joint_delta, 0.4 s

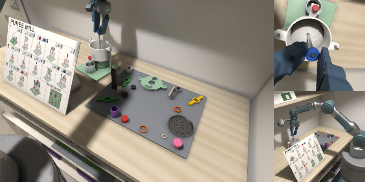R joints -18 45 66 11 65 19, 685 259 215, 2 19 -98, 9 98 19, 22. Torso joints 234. Base. Camera 113 -322 546, 64 36 -68, 54 -84 6

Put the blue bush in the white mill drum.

R498508511494481496496 B500500500
